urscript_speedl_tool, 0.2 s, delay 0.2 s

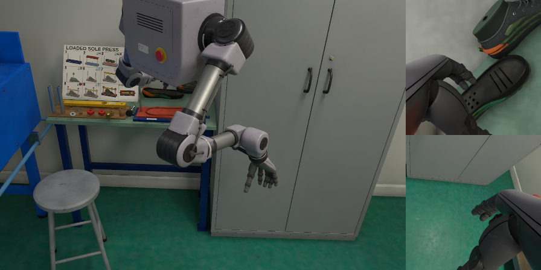R 226 844 1062, -14 96 -26, 63 29 72, 96, tips 15 -12 123, 26 105 124, 5 106 125, -16 106 122, -40 102 103. L -178 832 1900, -20 98 4, -3 3 -100, 84, tips 16 2 124, 25 -97 125, 5 -96 125, -11 -40 66, -27 -38 59. Base. Camera 1691, 2 51 86, 100 -4 0

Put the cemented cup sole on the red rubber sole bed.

speedl(in_tool([0.000, 0.000, 0.000, 0.00, 0.00, 0.00]), a=5) # right
rq_move(0) # right
set_thumb([0.000, 0.000, 0.000]) # right
set_index([0.000, 0.000, 0.000]) # right
set_middle([0.000, 0.000, 0.000]) # right
set_ring([0.000, 0.000, 0.000]) # right
set_little([0.000, 0.000, 0.000]) # right
speedl(in_tool([-0.025, -0.056, 0.027, -0.06, -0.07, -0.02]), a=5) # left
rq_move(33) # left
set_thumb([0.000, 0.000, 0.000]) # left
set_index([0.000, 0.000, 0.000]) # left
set_middle([0.000, 0.000, 0.000]) # left
set_ring([0.000, 0.000, 0.000]) # left
set_little([0.000, 0.000, 0.000]) # left
set_base([0.000, 0.000, 0.00])
